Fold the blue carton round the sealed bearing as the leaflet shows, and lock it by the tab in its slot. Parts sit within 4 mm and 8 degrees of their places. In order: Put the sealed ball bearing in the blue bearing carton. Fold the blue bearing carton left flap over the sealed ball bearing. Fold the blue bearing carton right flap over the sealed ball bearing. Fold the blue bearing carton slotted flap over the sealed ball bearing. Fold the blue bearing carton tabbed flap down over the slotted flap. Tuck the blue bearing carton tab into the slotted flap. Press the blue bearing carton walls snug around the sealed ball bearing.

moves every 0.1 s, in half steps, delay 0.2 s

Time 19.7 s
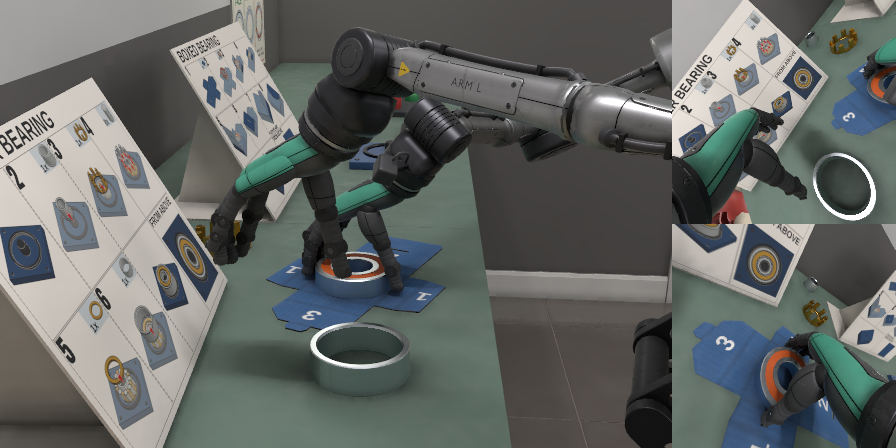C519 R501605497500600500412500548096t515481619i521613619m503612622r487611619l472608600e574569554 L485577442500600500588500453096t515512623i521394624m504394625r487393622l472396602e565534370

Rt502501501
Rt500501500
hold
hold
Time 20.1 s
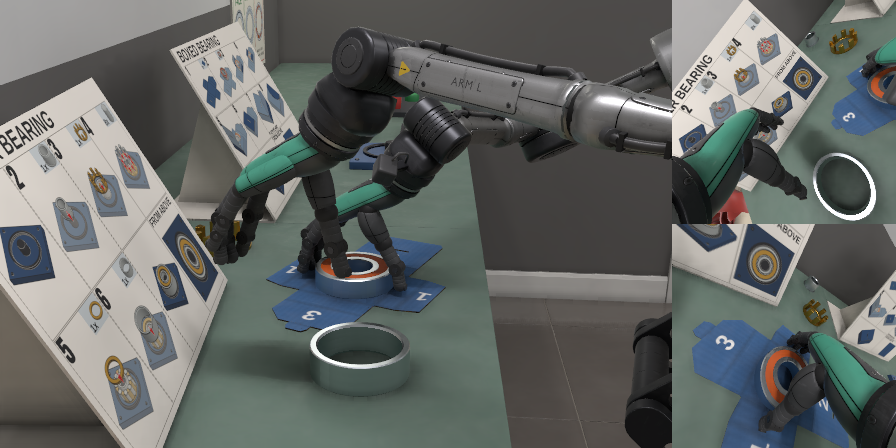C519 R501605497500600500412500548096t515481619i521613620m503613621r487614618l472611598e574569554 L485577442500600500588500453096t515512623i521394624m504394625r487393622l472396602e565534370

Rt499500500
hold
R500500500
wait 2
R500486500
R500472500
R500456500
R500450500e488474503
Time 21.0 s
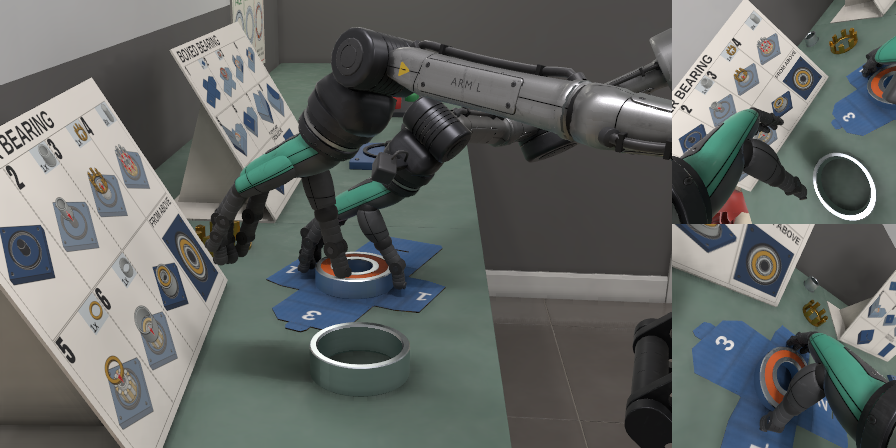C519 R501602497500600500412500548096t515481619i521613620m503613621r487614618l472611598e574569554 L485577442500600500588500453096t515512623i521394624m504394625r487393622l472396602e565534370

R498440501e484464505
R500440500e482454509
R500458500e487464506
hold
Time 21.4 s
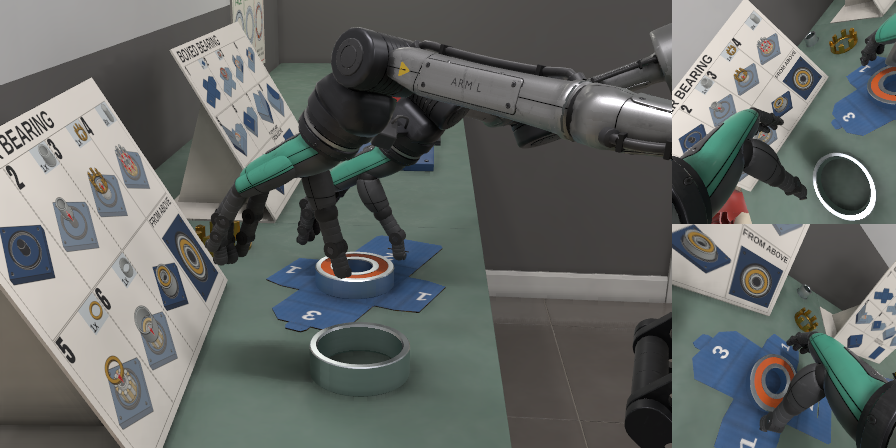C519 R501591497500600500412500548096t515481619i521613620m503613621r487614618l472611598e571562555 L485577442500600500588500453096t515512623i521394624m504394625r487393622l472396602e565534370

hold
hold
Lm500501500
Li498500500m500515500r500508501l500501501
Li496500500m500547485r500538496l502520507
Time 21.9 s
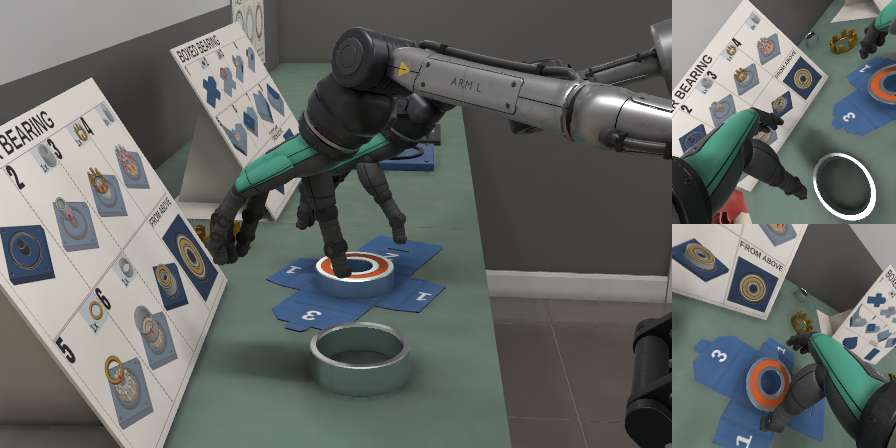C519 R501589497500600500412500548096t515481619i521613620m503613621r487614618l472611598e570560555 L485577442500600500588500453096t515512623i521394624m504395625r487393622l472396602e565534370

Li495500500m501554465r502562471l505552498
Lm502539454r502552451l507561471
Li498500500m502516466r503524452l505539452
Lr501504474l502512465
